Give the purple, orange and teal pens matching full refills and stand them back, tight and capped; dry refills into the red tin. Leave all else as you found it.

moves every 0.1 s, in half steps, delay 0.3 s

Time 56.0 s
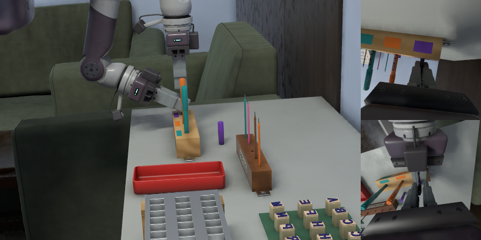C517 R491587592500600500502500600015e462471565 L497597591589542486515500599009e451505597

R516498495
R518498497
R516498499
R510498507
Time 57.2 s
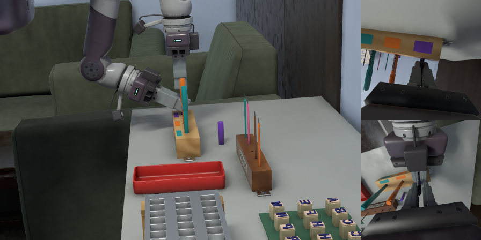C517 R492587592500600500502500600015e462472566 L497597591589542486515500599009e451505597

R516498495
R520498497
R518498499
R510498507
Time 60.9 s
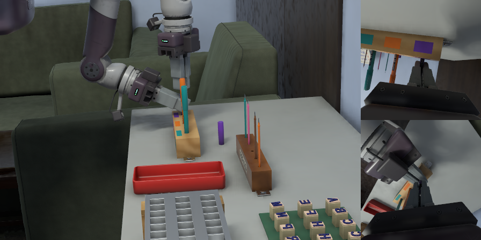C517 R493587591500600500564500577008e463472565 L497597591589542486516500599009e451505597

hold
hold
hold
R498496498
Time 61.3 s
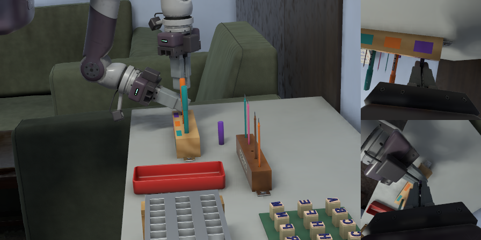C517 R493587591500600500565500576030e463472564 L497597591590542486516500599009e451505597

R498488498
R498476500
R500460498
R502446492
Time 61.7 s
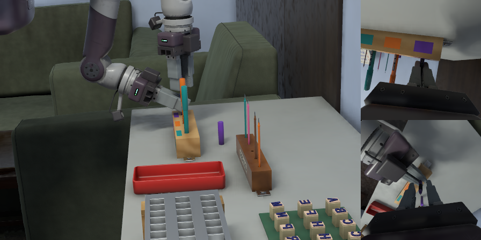C517 R493586591500600500565500576030e463471564 L497597591590542486516500599009e451505597

R513450481
R528464466
R541486450
R547506443
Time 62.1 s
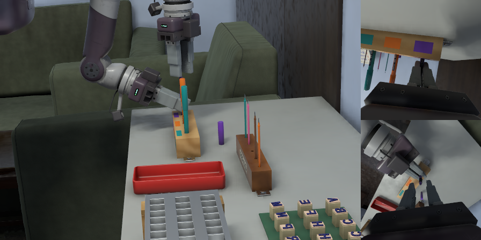C517 R495576589500600501565499576030e462463561 L497597591590542486516500599009e451505597

R547528443
R541546448
R535562456
R530570462
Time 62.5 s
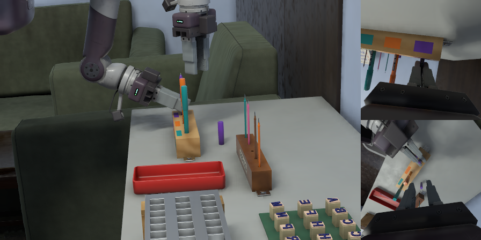C517 R505577578499600501565500576030e469465554 L497597591590542486516500599009e451505597

R524568469
R517562477
R509544488
R502524496
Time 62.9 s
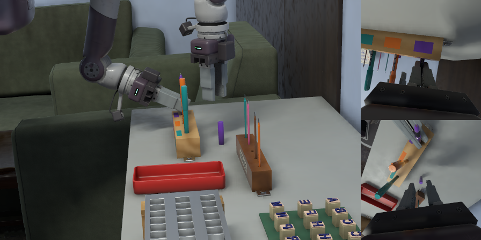C517 R512592569499600501565500576030e475478550 L497597591590542486516500599009e451505597

R498510498
hold
hold
hold
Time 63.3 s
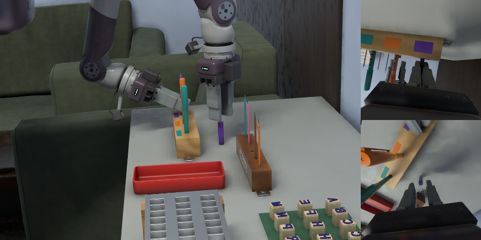C517 R514599568500600500565500576030e477484549 L497597591590542486516500599009e451505597

hold
hold
R498498502
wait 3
R498502500
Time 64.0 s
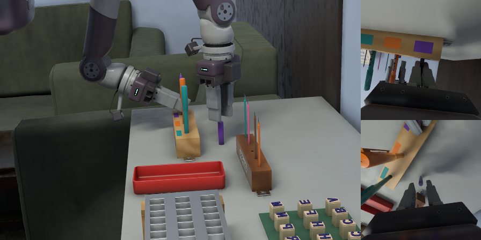C517 R514599568500600500565500576030e477484549 L497597591590542486516500599009e451505597

R498508500
R498516500
R498524500
R498530500
R498532500
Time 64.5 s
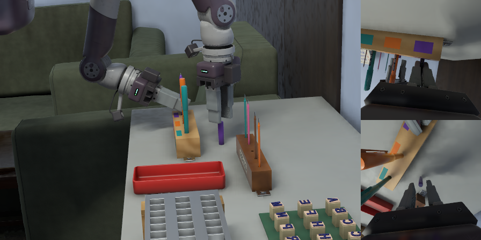C517 R514601568500600500565500576030e477487549 L497597591590542486516500599009e451505597

R498524500
R498514500
hold
hold
